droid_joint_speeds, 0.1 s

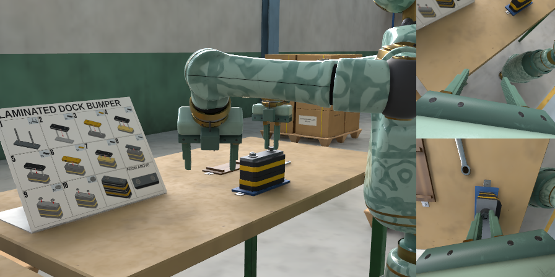R joints 91 29 -88 107 -132 111 130, 440 -92 120, 0 0 -100, -100 -4 0, 16. L joints 109 100 -98 96 -89 98 -101, 374 495 193, 23 -52 -82, -91 -41 -1, 72. Torso joints 327. Base. Camera -14 1343 403, 41 -89 -17, -91 -42 0

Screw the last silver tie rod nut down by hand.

[-0.26, -0.03, 0.31, -0.02, -0.36, 0.37, 1.94, 1.00, 0.00, -0.01, 0.00, -0.01, 0.00, 0.00, 0.00, 0.34, 0.000, 0.000, 0.000, 0.00]
